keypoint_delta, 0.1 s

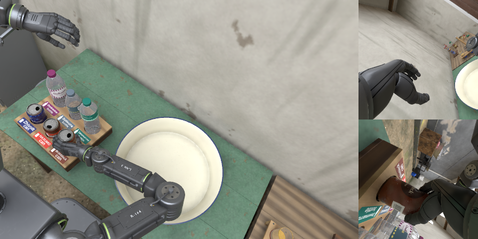R -274 979 427, -38 33 86, -92 -1 -40, 59, tips 16 5 105, 17 77 105, 3 77 106, -11 74 102, -23 74 92. L -220 578 547, 61 79 11, -79 58 20, 45, tips 13 -10 104, 17 -69 105, 3 -68 105, -10 -68 102, -23 -70 92. Base. Camera 1119, 16 86 49, 98 -18 0

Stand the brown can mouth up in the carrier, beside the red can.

R500529499487501494514501507t500512500i500493500m500497500r501498500l500500500 L500500500504497499497503500t500500500i500500500m500500500l500500500 B500500500
